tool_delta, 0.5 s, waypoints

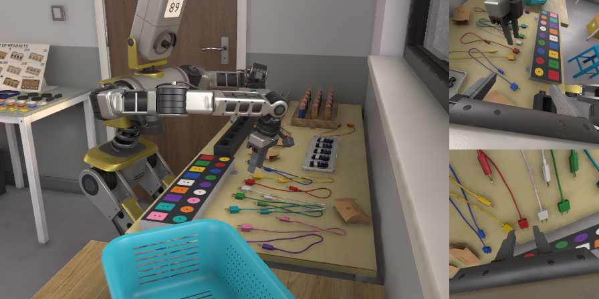R 95 504 1238, -23 96 15, -56 0 -83, 36. L 86 422 1455, -18 68 -71, -97 0 25, 110. Base. Camera 1320, 0 34 94, 100 0 0

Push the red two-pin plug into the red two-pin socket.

R500497552500473499500 L500500500 B500500500
